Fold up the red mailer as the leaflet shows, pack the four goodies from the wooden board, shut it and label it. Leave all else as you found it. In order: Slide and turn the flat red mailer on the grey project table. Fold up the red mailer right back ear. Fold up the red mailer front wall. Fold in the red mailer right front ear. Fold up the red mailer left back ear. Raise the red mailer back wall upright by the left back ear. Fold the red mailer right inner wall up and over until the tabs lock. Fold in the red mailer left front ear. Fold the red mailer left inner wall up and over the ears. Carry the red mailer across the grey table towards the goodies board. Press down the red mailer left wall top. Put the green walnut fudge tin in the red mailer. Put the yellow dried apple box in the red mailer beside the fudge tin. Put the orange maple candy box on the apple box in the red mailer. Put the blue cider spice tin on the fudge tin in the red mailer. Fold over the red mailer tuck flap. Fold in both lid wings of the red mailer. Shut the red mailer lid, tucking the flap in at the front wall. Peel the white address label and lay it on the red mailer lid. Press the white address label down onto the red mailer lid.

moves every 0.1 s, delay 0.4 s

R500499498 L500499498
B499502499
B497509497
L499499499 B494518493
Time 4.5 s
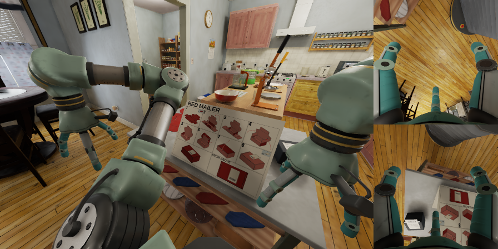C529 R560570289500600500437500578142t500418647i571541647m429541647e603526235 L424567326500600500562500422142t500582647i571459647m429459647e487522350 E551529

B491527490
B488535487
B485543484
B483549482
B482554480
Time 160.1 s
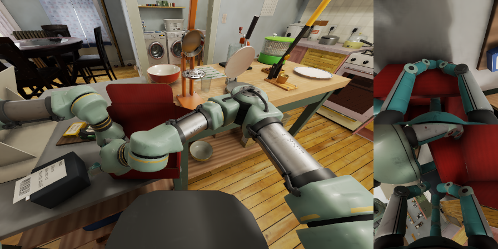C542 R433587302422557525520561424021t500479646i512505643m482511647e541549320 L434605324505600505450498586004t500508646i506497644m487491647e371540284 E500542

R501508499i529526508
R501511499i530527507 Lt500490495i491504495m513509493
R502513499i531528507 Lt500489494i489505493m515510491
R502516499i532529507 Lt500488493i488506492m517510490
R502517499 Lt500487493i487506492m517511490
R502518500i535532506
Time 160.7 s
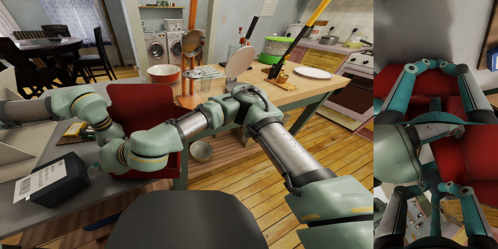C542 R433586302422557525520562424022t500479646i513506645m482511647e541549320 L434605324505600505450498586005t500508646i507498645m486491647e371539284 E500542

R501517500i537534507
R501516500i539536507 L500497499
Ri542538507
Ri543539507
Ri542540507
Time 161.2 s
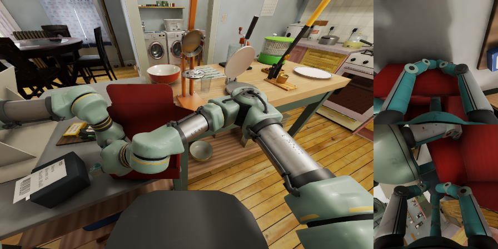C542 R434588302421556525520562424018t500479646i509502642m482511647e541550320 L434605324505600505450498586004t500508646i506498644m486491647e371540285 E500542

hold
Ri542541507 Lt500481488i480510485m526516482
Lt500475482i472515475m533520472
Ri542542507 Lt500474481m534520471
Li472515474
Ri541542507
hold
Ri541543507
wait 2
Ri541543507 Lt500479487i477512482m528517479
L500498499t500484491i483509488m523514485
R501517499 L500499499t500487493i486506491m519512488
R501518498i540544506 Lt500489494i489505493m516510491
R502520498 L500500499t500492496i493503496m512507494
R502521498 Lt500494497i496501498m509505495
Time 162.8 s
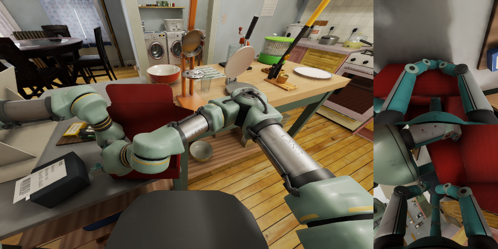C542 R434588302421556526520562424018t500479646i508503642m482511647e541550320 L434605324505600505450498586003t500507646i506498644m487491647e371540284 E500542

Lt500495497
Li496500499m508505496
hold
Lt500495498i497500499
hold
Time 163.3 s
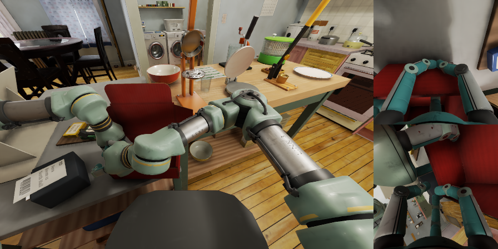C542 R434589302421556526519562424016t500479646i505502638m482511647e542552321 L434606324505600505450498586005t500508646i507498645m486491647e371540284 E500542

Ri543546510
L500500500
hold
hold
hold
Lt500494497i496501498m509505496
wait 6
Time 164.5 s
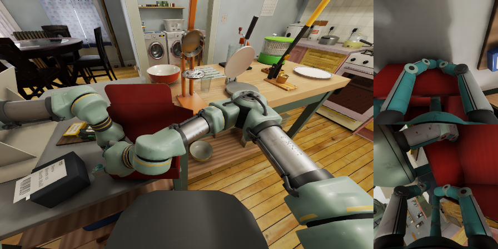C542 R434589302421555525519562424015t500479646i504503637m482511647e542553321 L434606324505600505450498586005t500508646i507497645m486490647e371540285 E500542

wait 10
Ri544544511
hold
hold
hold
hold
Ri545544511
hold
hold
hold
hold
